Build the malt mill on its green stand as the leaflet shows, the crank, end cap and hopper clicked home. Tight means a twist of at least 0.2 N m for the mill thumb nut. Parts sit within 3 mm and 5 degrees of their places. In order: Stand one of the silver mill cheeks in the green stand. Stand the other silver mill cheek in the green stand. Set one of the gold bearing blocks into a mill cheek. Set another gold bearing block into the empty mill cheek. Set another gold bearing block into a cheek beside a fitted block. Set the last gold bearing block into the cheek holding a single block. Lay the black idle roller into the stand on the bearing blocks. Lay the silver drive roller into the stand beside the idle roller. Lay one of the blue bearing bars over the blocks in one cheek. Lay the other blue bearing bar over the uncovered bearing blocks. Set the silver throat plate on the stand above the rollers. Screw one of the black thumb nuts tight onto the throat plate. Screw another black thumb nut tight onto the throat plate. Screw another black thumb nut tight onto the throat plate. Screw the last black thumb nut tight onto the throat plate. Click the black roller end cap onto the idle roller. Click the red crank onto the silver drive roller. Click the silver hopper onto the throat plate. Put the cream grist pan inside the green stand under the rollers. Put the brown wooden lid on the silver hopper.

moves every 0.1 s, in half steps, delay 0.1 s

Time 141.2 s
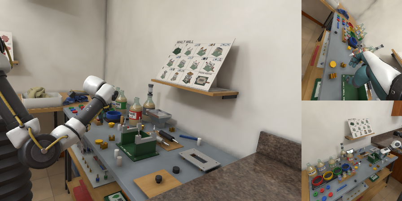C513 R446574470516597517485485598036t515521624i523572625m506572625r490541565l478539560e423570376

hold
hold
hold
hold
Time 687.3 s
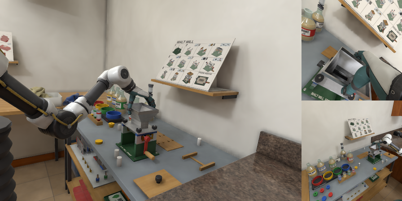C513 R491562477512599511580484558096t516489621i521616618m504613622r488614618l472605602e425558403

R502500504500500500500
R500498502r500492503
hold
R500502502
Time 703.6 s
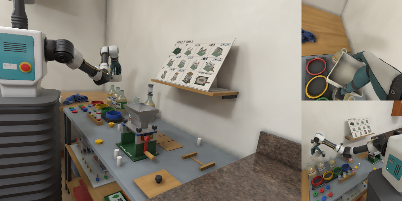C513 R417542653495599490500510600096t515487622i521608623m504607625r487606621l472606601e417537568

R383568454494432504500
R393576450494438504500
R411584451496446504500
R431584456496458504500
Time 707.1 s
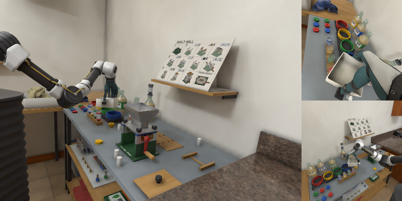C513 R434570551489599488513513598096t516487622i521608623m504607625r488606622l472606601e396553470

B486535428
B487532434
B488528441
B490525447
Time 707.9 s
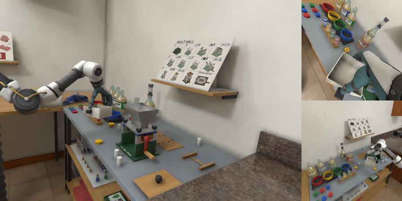C513 R431570505486599493544513589096t516487622i521608623m504607625r487606622l472606601e372553442

B498504492
hold
hold
hold
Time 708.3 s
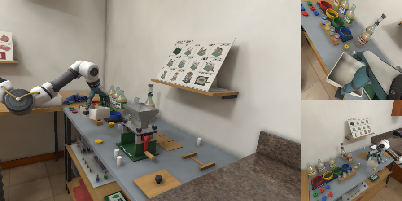C513 R430570500486599493547513587096t515487622i521608623m504607625r487606622l472606601e369553439

hold
hold
hold
hold
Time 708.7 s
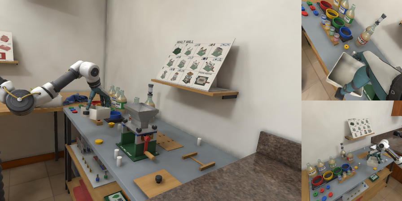C513 R430570500486599493547513587096t515487622i521608623m504607625r487606622l472606601e369553439

hold
R503514516504494500500t497529504i501490503r501491502
R508534534508490500500
R511558555512484499500
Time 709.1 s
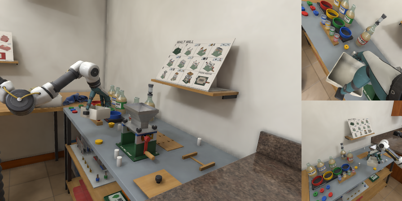C513 R430572502486599494545512589096t515487622i521608623m504607625r487606622l472606601e368554442

R512572567514480497500
R504578574514478495500
R498578572514480493500
R491568563512482493500
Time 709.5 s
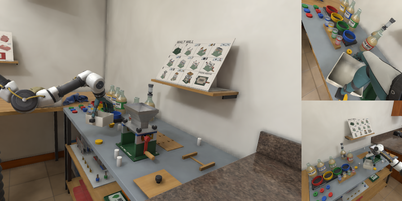C513 R433586515487599501533503594096t515487622i521608623m504607625r488606622l472606601e365555453

R491554549510486493500
R492538531506492496500
R493528516
R494514504
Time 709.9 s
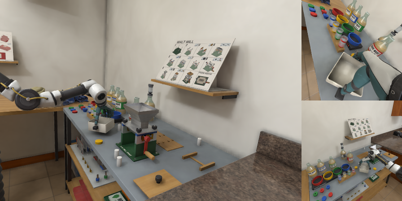C513 R432597524490599505525498597096t515487622i521608623m504607625r488606622l472606601e363555459

hold
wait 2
R498496500
hold
hold
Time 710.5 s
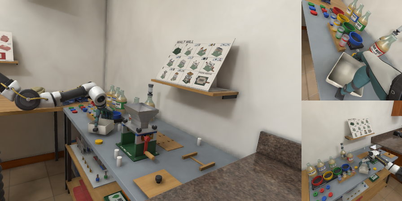C513 R432599524490599505525497597096t515487622i521608623m504607625r488606622l472606601e363555459

hold
R496496500
R496500500500498502500
R496504502502498504500
R498506502502498506500
R498508502
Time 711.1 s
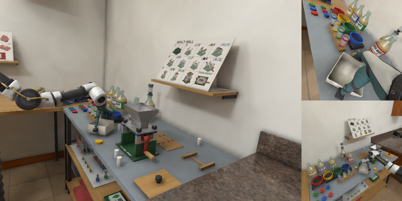C513 R431600525489599506524497597096t515487622i521608623m504607625r488606622l472606601e364555459

R498508500500500504500
R496508500t499529504i500491503m500488501r501490502
R496506500
R496506500
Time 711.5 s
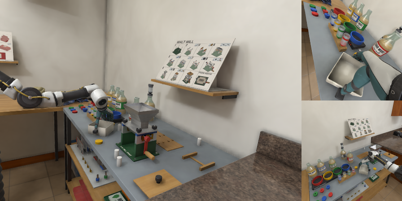C513 R431602525486599506524497597096t515487622i521608623m504607625r488606622l472606601e364553460

R498494498
hold
hold
R496496500
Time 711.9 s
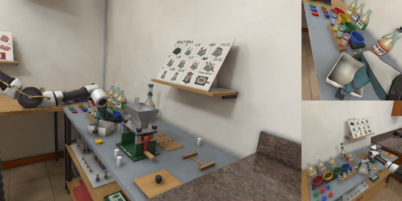C513 R432602525486599506524498597096t515486622i521608623m504607625r488606622l472606601e365553460

hold
hold
Rt499516504i500495502m500494501r500495502
Rt500501500i500499500m500499500r500499500
Rt500498500i500502499m500502499r500502499l500502499
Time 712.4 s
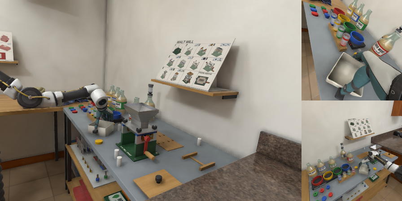C513 R431602525486599506524498597096t515486622i521608623m504607625r488606622l472606601e364553460

R498494500t500497499i500504497m500504497r500504497l500504497
R500476498t500494498i500510494m500509494r500508495l500509493
R502458498t500492495m500509495r500509494l500506495
R504450496t500495497i500502499m500504498r500505497l500502499
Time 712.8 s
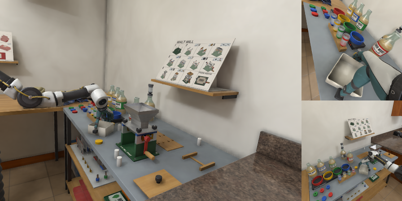C513 R432600525486599506524497597096t515481620i521615619m504613621r488612618l472612596e365553460

R502458498
R500472498t499502500
hold
hold
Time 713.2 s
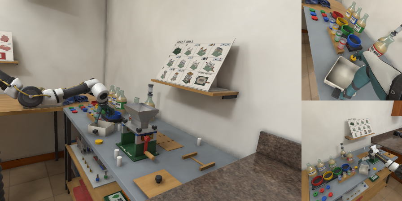C513 R433594524486599506524497597096t515477618i521615619m504615620r488615616l472613596e366552459

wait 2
Rt500501501i500499501r500499501
Rt500503503i501496503m501497502r499482503l501492505
Rt500506504i502493504m502494503r500443492l503460510
Rt500508504i502492504m502492504r502429462l506432490
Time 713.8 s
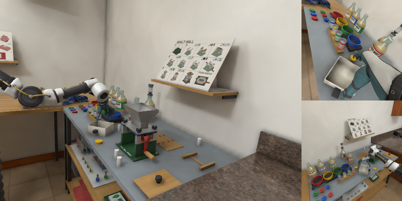C513 R433593524486599506524497597096t515480619i521614620m504614621r487611618l472611598e366552459

Rm502494503r503449451l506438462
Rr502480463l502466457
hold
Rr501499493
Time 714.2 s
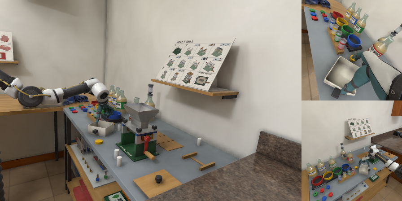C513 R433593524486599506524497597096t515487623i523606624m506607625r490541574l477538571e366552459

R498492500t500506501i500492501m500493500l501501495
R498472498498504502500t500512501i500485501m500487500r500500496
R496454494496512504500i501486500m500487500
R493462486492530506500t500512500i501488500m500487500
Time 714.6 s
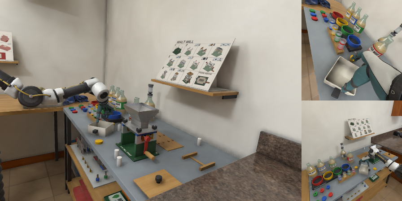C513 R433592524485599506525498597091t515493624i523597625m506600625r490540567l479539560e366552459

R491486476491546511500t500511500i500488500m500487500
R490506472491556511500t500512500i500487500m500488500
R492514470493560510500t500513500i500488500m500488500
R490518472496562508500t500512500i500495500m500490500
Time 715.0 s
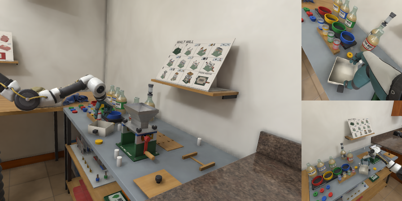C513 R432588520481598505550505586060t515508624i524581625m506583625r490540566l479539560e363556456

R490516472498562506500i500496500m500495500
R488512473502562504500t500503500m500497500
R488508473506562504500t500498500i500500501m500500501
R488506473512562501500t501506499i500497499m500496499r500500499l500500499
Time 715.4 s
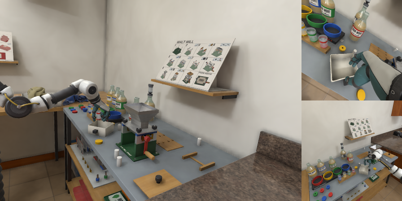C513 R430592515480597513581509558041t515519624i524574625m506575625r490540566l479539560e357563450

R488502473516560499500t500502500i500499500m500499500l501500500
R486498471518558497500t501508499i499495499m500496499l500500499
R486494471522558495500t500499501i500501501m500501501l500500501
R484492469526556495500i500501500
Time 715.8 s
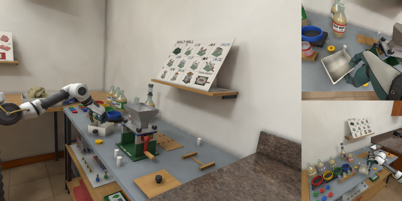C513 R429593510489595529597505522035t515522624i524572625m506572625r490540566l479539559e349570444

R482492469528554492500r500500501
R482500471528548492500m500501500
R485510475526540493500
R487528483518526497500
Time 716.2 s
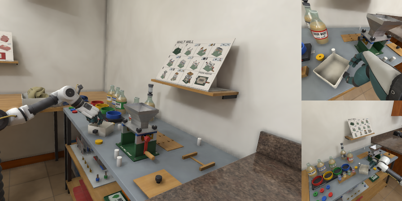C513 R426592504509587548598500482038t515521625i524573625m506573626r490540566l479539560e337576435

R491538490
R496530498502504500500
hold
R498500502
